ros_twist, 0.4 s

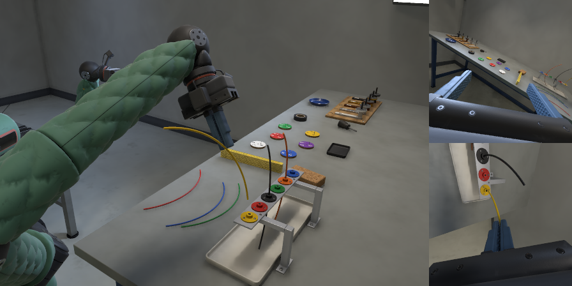R 303 -696 1131, -11 -57 -81, 31 -80 52, 3. L 706 58 1066, 47 -88 -7, -87 -48 15, 110. Camera -203 -1061 1408, 72 56 -41, 62 -78 2

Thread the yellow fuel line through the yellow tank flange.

right_twist: {linear: {x: -0.018, y: -0.040, z: -0.012}, angular: {x: -0.06, y: 0.18, z: 0.08}}
right_gripper: {position: 0.000}
left_twist: {linear: {x: 0.000, y: 0.001, z: 0.000}, angular: {x: 0.00, y: 0.00, z: 0.00}}
left_gripper: {position: 0.110}
